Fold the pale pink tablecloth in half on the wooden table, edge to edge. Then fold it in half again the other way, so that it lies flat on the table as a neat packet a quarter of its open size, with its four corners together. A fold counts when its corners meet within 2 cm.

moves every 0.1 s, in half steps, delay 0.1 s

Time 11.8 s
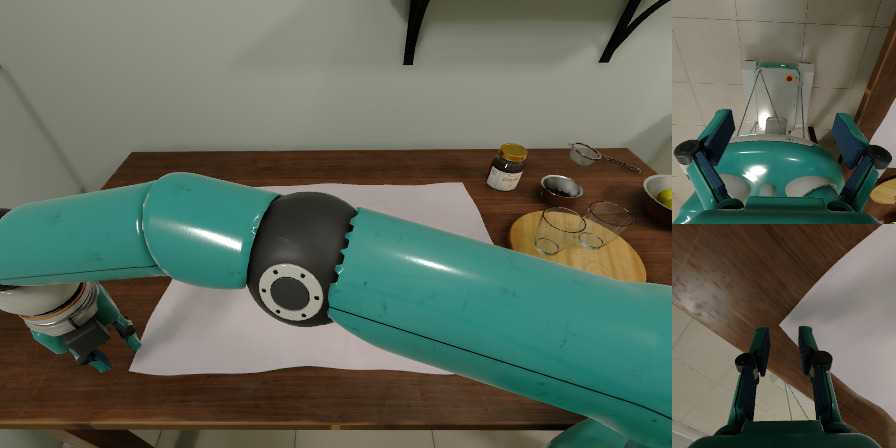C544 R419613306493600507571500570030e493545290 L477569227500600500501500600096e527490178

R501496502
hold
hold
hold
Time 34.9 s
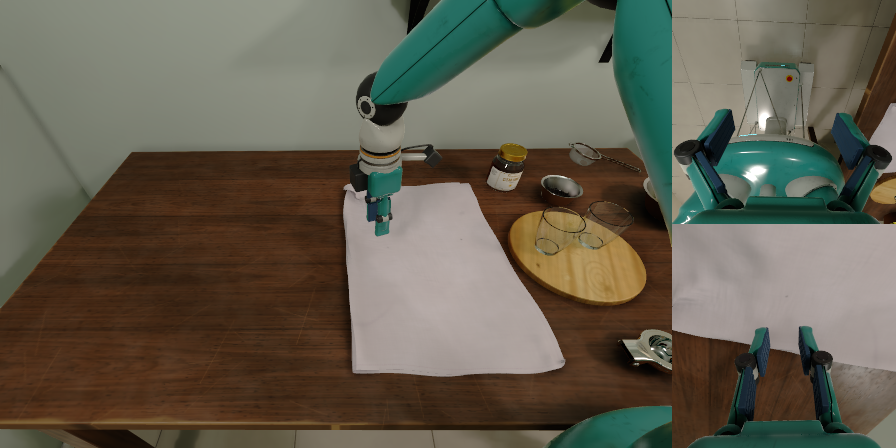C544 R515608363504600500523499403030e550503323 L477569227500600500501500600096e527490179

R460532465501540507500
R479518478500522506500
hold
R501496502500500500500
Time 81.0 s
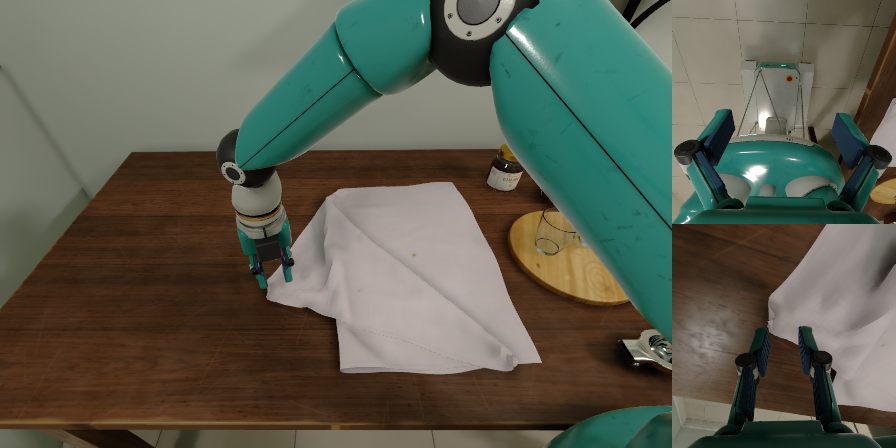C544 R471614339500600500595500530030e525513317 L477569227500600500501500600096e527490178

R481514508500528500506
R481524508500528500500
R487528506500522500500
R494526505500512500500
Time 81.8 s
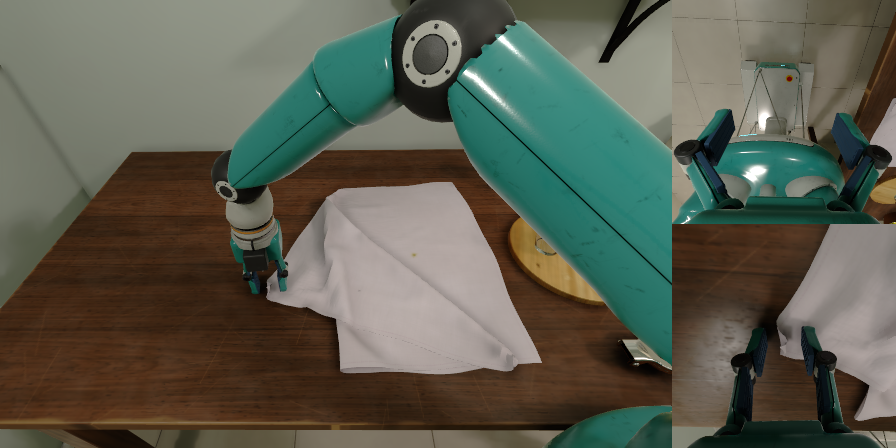C544 R467622341501600500600499509036e520521318 L477569227500600500501500600096e527490178

R501496502501500502493
hold
R500498500
hold
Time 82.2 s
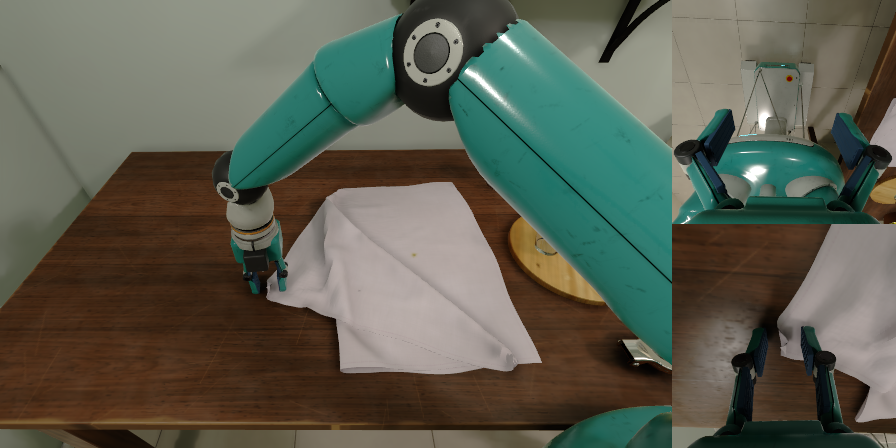C544 R466622341500600501600500510032e520521318 L477569227500600500501500600096e527490179

R500498500500500500493
R500496500
hold
hold
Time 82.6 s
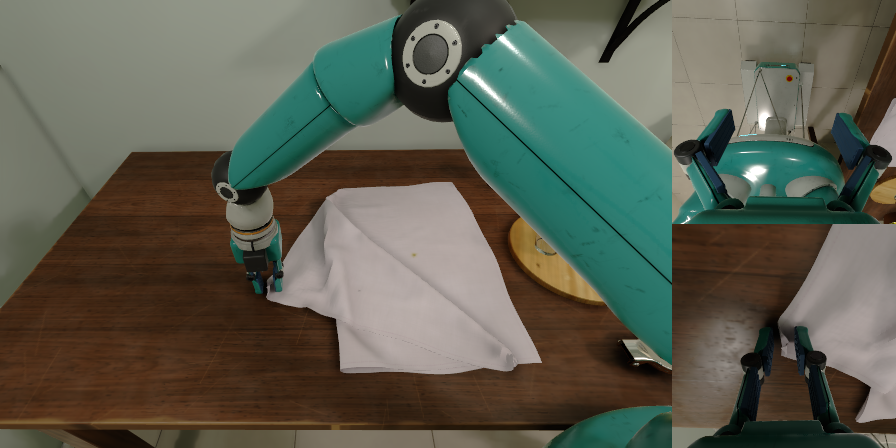C544 R466622341500600501600500510022e520521318 L477569227500600500501500600096e527490179

R500498500498500501492
R499498498
hold
hold
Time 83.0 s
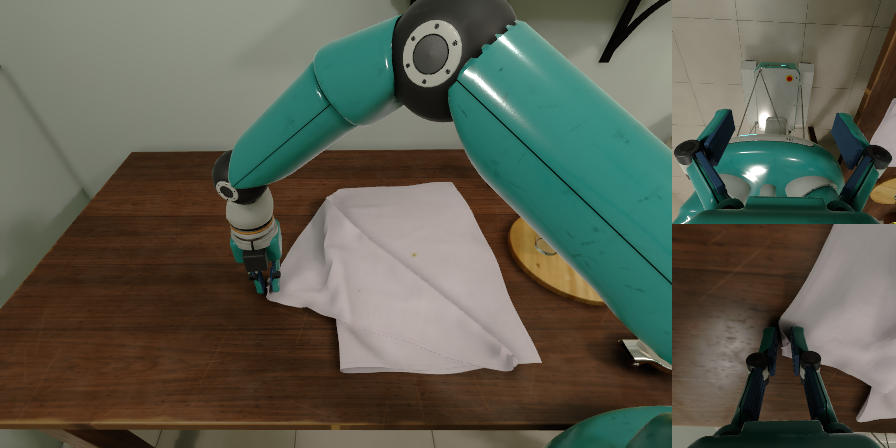C544 R466622341500600500600500509014e520521318 L477569227500600500501500600096e527490179

R500496500500500500494
hold
R500498500
hold
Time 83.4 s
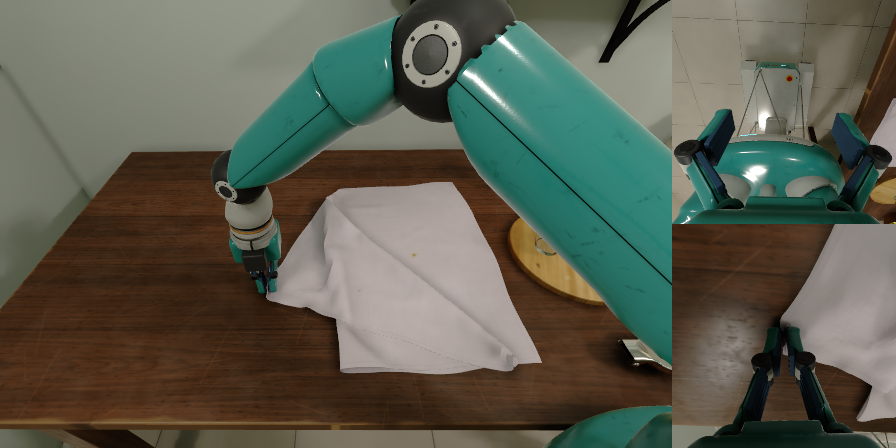C544 R466622341500600500600500509006e520521318 L477569227500600500501500600096e527490179

R500498500500500500495
hold
hold
hold
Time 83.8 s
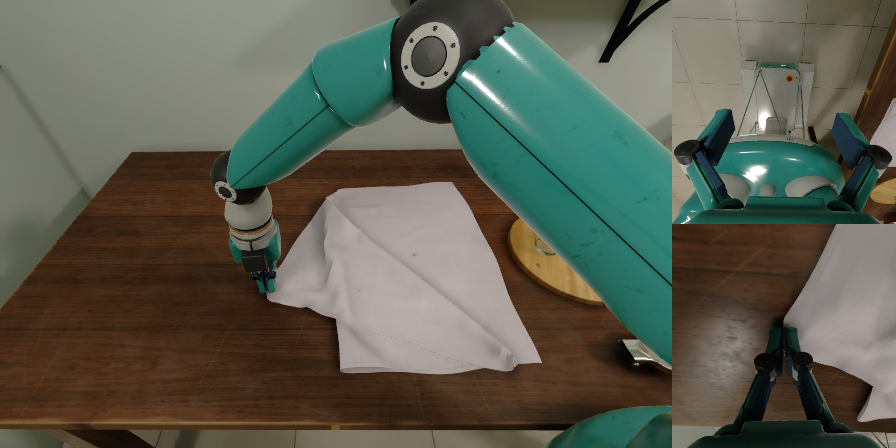C544 R466622341500600500600500509002e519521318 L477569227500600500501500600096e527490178

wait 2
R500496500
hold
R501494502
R507488505
R512480508500498500500
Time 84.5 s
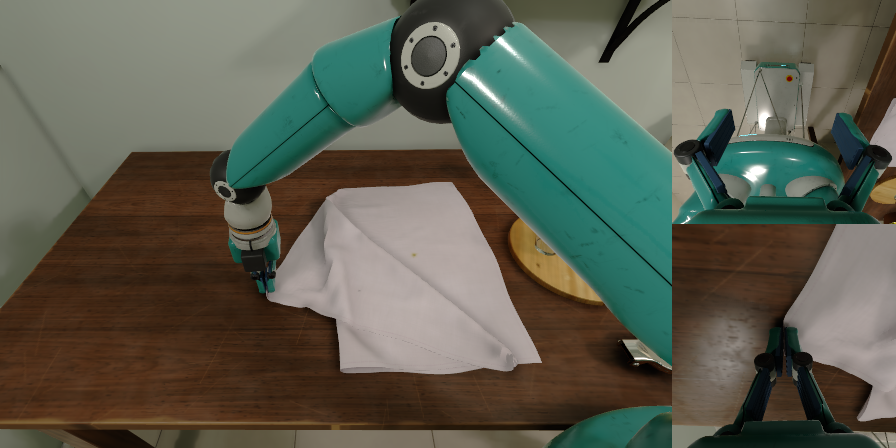C544 R466622341500600500600500510002e520521318 L477569227500600500501500600096e527490179

R517470511
R523466515500498500500
R523464517500496500500
R520466514
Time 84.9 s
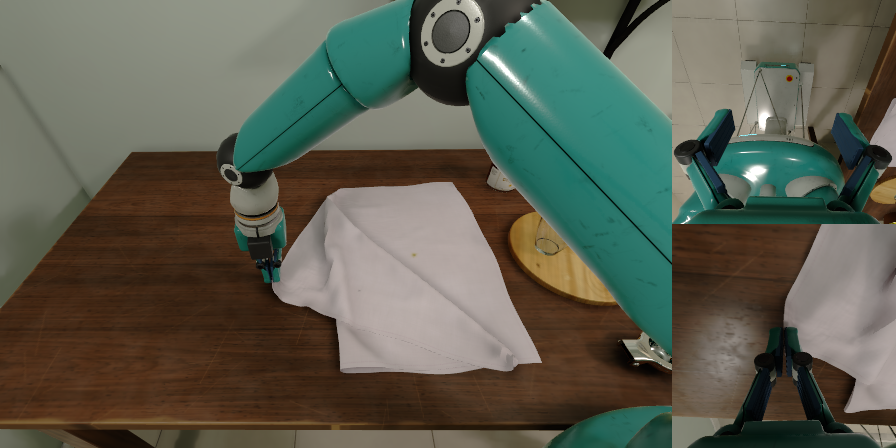C544 R469616343499600500599501511002e523517319 L477569227500600500501500600096e527490179

R512480508
R504492502
hold
hold
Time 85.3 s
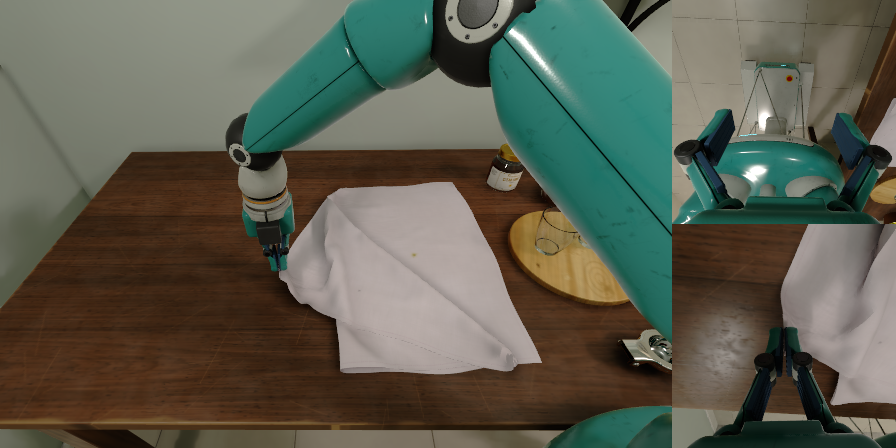C544 R472612345500600500599500512002e526514319 L477569227500600500501500600096e527490179

R515478511500498500500
R532458523500496500500
R544444531500494500500
R549438537500492500500
